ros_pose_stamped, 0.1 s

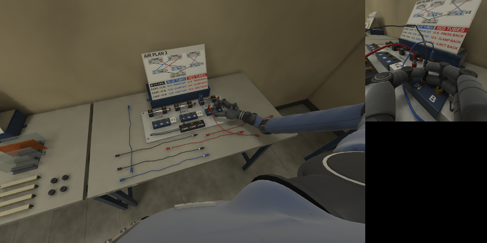R 745 -437 55, 77 63 -14, 64 -77 6, 3, tips 0 -15 159, 15 9 160, -15 12 161. Base. Head -16 53. Camera 125 -31 830, 57 -16 -80, -28 -96 0
pose: {position: {x: 0.7451, y: -0.4365, z: 0.0551}, orientation: {x: -0.702, y: -0.274, z: -0.624, w: 0.204}}
gripper: {position: 0.0027}
thumb: {thumb_x: 0.0000, thumb_y: -0.0146, thumb_z: 0.1590}
index: {index_x: 0.0152, index_y: 0.0093, index_z: 0.1596}
middle: {middle_x: -0.0152, middle_y: 0.0118, middle_z: 0.1607}
base: {forward: 0.0000, left: 0.0000, turn_left: 0.000}
head: {pan: -0.287, tilt: 0.929}

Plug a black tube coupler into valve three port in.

pose: {position: {x: 0.7443, y: -0.4370, z: 0.0543}, orientation: {x: -0.703, y: -0.274, z: -0.624, w: 0.204}}
gripper: {position: 0.0007}
thumb: {thumb_x: 0.0000, thumb_y: -0.0156, thumb_z: 0.1570}
index: {index_x: 0.0152, index_y: 0.0143, index_z: 0.1586}
middle: {middle_x: -0.0152, middle_y: 0.0148, middle_z: 0.1587}
base: {forward: 0.0001, left: 0.0001, turn_left: 0.000}
head: {pan: -0.286, tilt: 0.929}
